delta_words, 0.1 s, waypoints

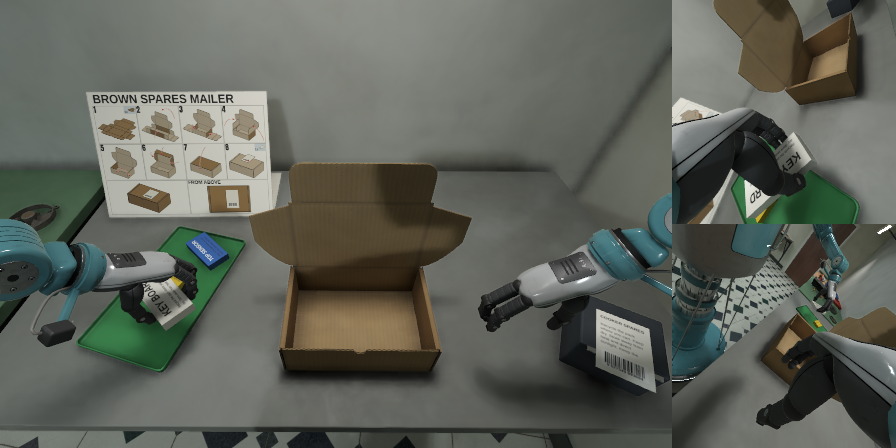R 275 438 237, 0 100 0, -100 0 2, 76, tips 15 1 125, 21 93 125, 4 93 126. L -272 467 286, -1 100 0, -69 -1 -72, 49, tips 15 -15 124, 21 -79 125, 4 -79 125. Base. Head 0 45. Camera 1379, 0 70 71, 100 0 0

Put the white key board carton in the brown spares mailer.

R right 0 cw 1 open 1t500500500i500500500m500501500 L right 75 up 20 cw 19 close 14t500492499i500505499m501503499 B500500500 E501500
